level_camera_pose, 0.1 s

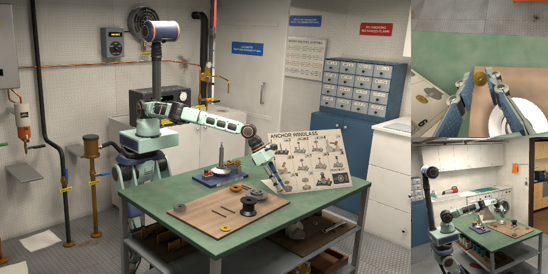R 352 696 1668, 51 81 -28, -47 0 -88, 24. Base. Camera 1640, 1 28 96, 100 -3 0
R588674667551581472453500412024 B500500500

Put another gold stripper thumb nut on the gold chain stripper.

R582667677551582474455500411000
